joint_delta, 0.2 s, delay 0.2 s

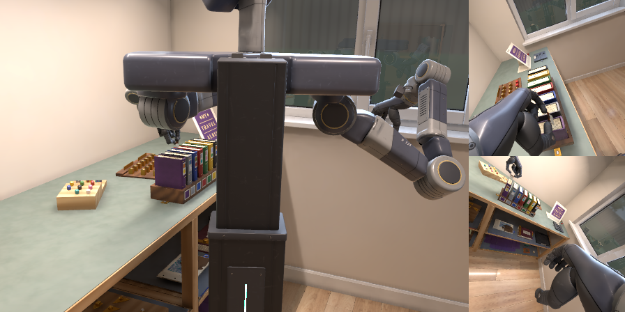R joints 99 63 -42 107 99 -104 -37, 323 -416 290, 14 0 -99, 78 62 11, 50, tips 15 14 124, 21 79 125, 4 79 125, -13 80 122, -27 82 109. L joints -29 95 93 107 -57 -102 -81, 466 242 209, -9 -31 -95, -98 20 2, 9, tips 17 -31 105, 18 -65 109, 6 -45 63, -10 -43 56, -22 -41 51. Torso joints 631. Base. Camera -995 16 590, 96 1 -28, 2 -100 2

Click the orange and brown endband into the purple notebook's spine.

R501498499500499500498501t500500500i500501500m500500500r500500500l500500500 L519466553466527485423498t500500499i500503498m500500503r500501503l501501503 B500500500
